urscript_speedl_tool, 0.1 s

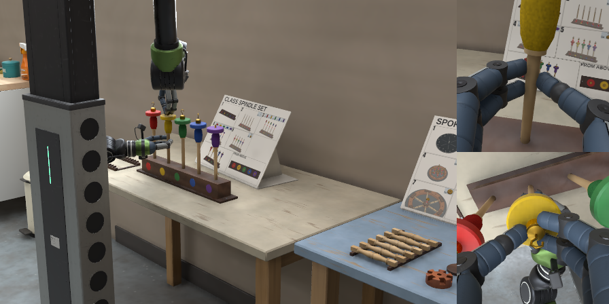R -224 478 2336, 1 100 -3, 52 -3 -85, 7, tips 0 -13 145, 12 13 146, -12 11 146. L -226 594 2329, 68 0 73, 73 0 -68, 7, tips 0 11 144, 12 -13 146, -12 -13 146. Base. Camera 740, 0 26 96, 100 0 0

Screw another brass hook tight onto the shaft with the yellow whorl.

speedl(in_tool([-0.001, -0.003, -0.001, 0.00, 0.00, 0.00]), a=5) # right
rq_move(243) # right
set_thumb([0.000, -0.042, 0.011]) # right
set_index([0.000, 0.039, 0.010]) # right
set_middle([0.000, 0.031, 0.001]) # right
speedl(in_tool([0.000, 0.000, 0.000, 0.00, 0.00, 0.00]), a=5) # left
rq_move(255) # left
set_thumb([0.000, 0.000, 0.000]) # left
set_index([0.000, 0.000, 0.000]) # left
set_middle([0.000, 0.000, 0.000]) # left
set_base([0.000, 0.000, 0.00])
